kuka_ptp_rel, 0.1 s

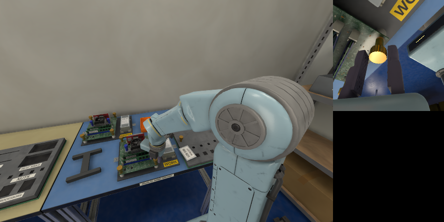R joints 20 5 40 129 -19 55 -131, 372 100 47, 0 0 -100, -66 -75 0, 30. Torso joints 386. Camera 26 160 527, 82 -23 -53, -28 -96 0

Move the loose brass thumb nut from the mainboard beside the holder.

PTP_REL {A1 -1.16, A2 -0.08, A3 -0.74, A4 0.25, A5 0.22, A6 -0.30, A7 10.67}
